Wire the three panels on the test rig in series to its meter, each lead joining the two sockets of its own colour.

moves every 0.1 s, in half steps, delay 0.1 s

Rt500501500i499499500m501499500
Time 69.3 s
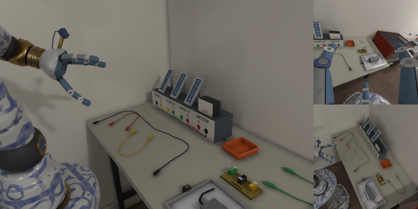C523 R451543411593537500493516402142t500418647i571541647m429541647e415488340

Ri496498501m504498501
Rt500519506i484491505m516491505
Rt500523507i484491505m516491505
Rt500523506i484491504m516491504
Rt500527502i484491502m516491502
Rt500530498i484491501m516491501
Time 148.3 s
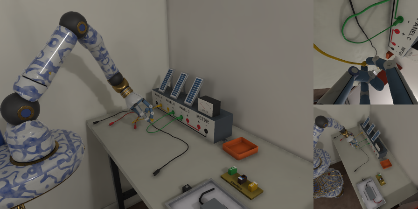C523 R482619493561574474568433470018t500528599i511503644m488503644e424511465

R521468575498440499500e495484479
R523488583501434498500
R526498587501430498500
R527500588501430498500
R527506581503434499500
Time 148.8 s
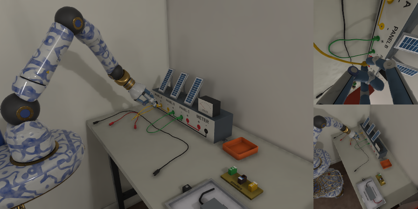C523 R487613516566574510573433513018t500528599i511503644m488503644e422507460

R527518572503442499500
R523540554502460501500
R521554537502476501500
R518548521
R515532510
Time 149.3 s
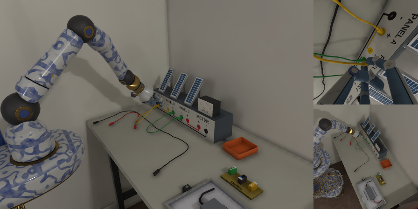C523 R493622531557575534563433539018t500528599i511503644m488503644e431514462

R509516505
hold
hold
hold
R501508503501500498500t500500502
R501516507
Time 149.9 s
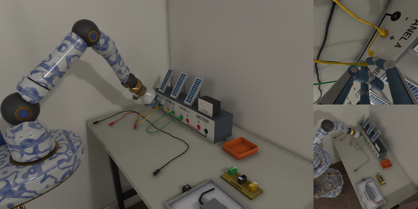C523 R495625532557574535563433539018t500528599i511503644m488503644e434518463

R500524512502500496500
R500528513t500500499
R502526513502500496500t500500498
R504520509
R506510506
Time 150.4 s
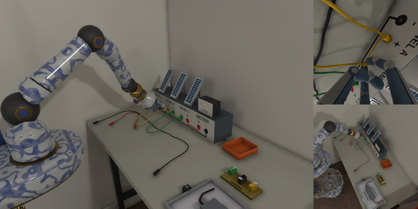C523 R495631535559572536562431538018t500528600i511503644m488503644e437524466

R506502506
R506500506
R507500504
R509500505
R511500506
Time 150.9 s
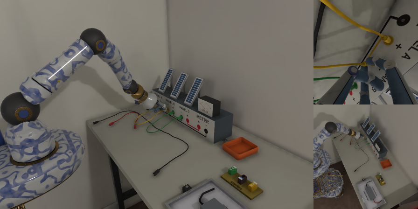C523 R497633537559572536561431538018t500528599i511503644m488503644e438526467

R512498507
R516496509
R512498507
hold
hold
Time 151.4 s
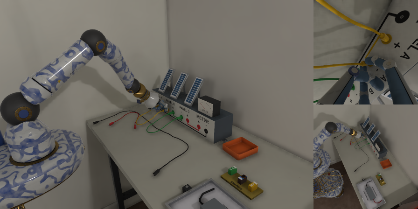C523 R499632538559572536561431538018t500528599i510500642m488499643e438527468

Ri504503499m496503499
Rt500500501i506504499m494504499
Ri506504499m494504499
Rt500500502i506504499m494504499
Ri507506502m494507502
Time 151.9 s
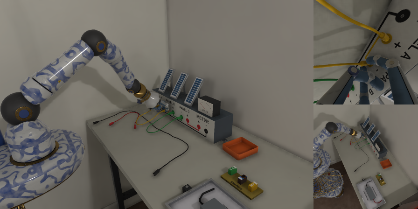C523 R500632539559572536561431538024t500528600i515503641m484502642e438527468

Ri504506504m498506504
Rt500500498i499504503m502505503
Ri497502503m503502503
Ri498501502m502501502
Ri500501502
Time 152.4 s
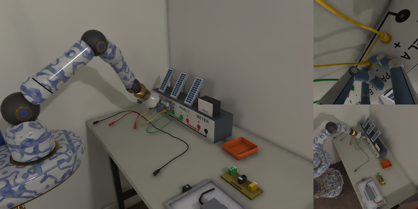C523 R500632539559572536561431538030t500528600i518509644m481509645e438527468

Rm500501501
Rt500500501
R498500499
R485502490t500500502
R473506483t500500502
R473506483
R482506488502500501500
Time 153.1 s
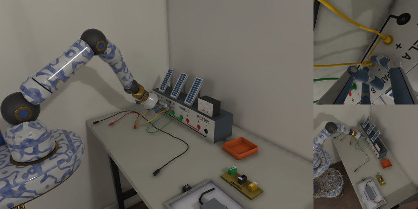C523 R497633537559572536561431538031t500528601i519510646m481510647e438526467

R490502492
R497500496
hold
hold
Ri493496501m507496501
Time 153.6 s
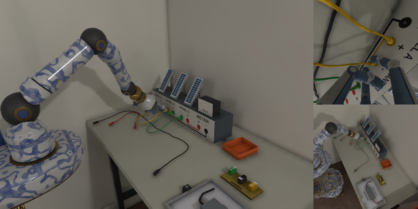C523 R494634535559572537561431538031t500528602i519510646m481510647e439525465

hold
hold
Ri492496499m508496499
hold
hold
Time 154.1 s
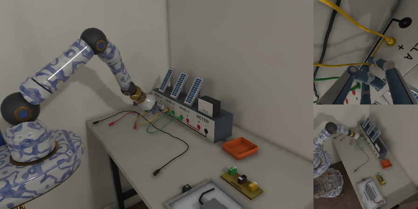C523 R494634535559572537561431538020t500528602i512506647m488506648e439525465

Ri496498499m505497498
Ri494497498m507497497
Ri492496497m509496496
Ri490496496m511495495
Ri488496495m512495494
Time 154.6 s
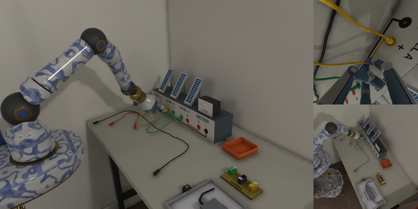C523 R494634535559572537561431538016t500528602i509504648m491504648e439525465

Rt500500498i487497493m513496492
R500500500
R505498503
R511496508
R515494510i499502500m502502500
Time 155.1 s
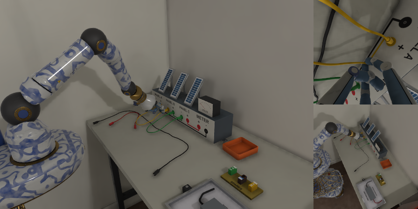C523 R495634535559572537561431538014t500528600i508502647m491502647e439526466

R519494511i498507500m504507500
R522494510t500500501i497512501m505511502
R524494511i499513503m504511503
R524494511t500500502i500514504m504511503
R524496511i501515505m502513504
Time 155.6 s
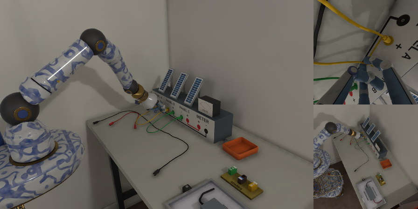C523 R497633537558573536562431538016t500528601i509497645m491496645e438526466

hold
R518500510
R511502506
R502504501
R496506495
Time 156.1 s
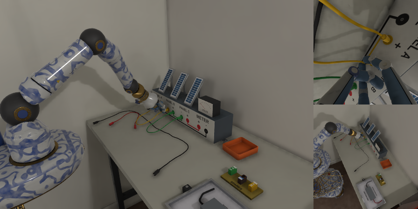C523 R497632537558573536562431538016t500528602i509496646m492495645e438526466

R491506495
R496502498t500500499i495505498m503507498
Ri492502496m502507498
Rt500500501i491500495m501506498
Rt500500501i488498494m505505497
